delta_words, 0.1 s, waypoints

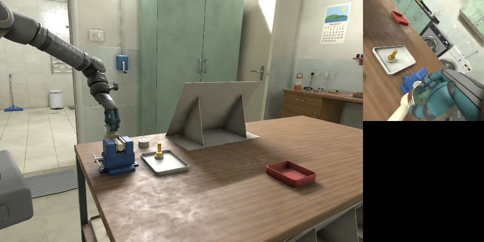R -232 233 791, 0 100 0, 63 0 -78, 36, tips 13 13 105, 20 62 105, 5 62 105. Base. Camera 350, 1 25 97, 100 -4 0

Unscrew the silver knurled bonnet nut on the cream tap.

R left 1 ccw 49 close 15t502532490i498485496m499485494 B500499500
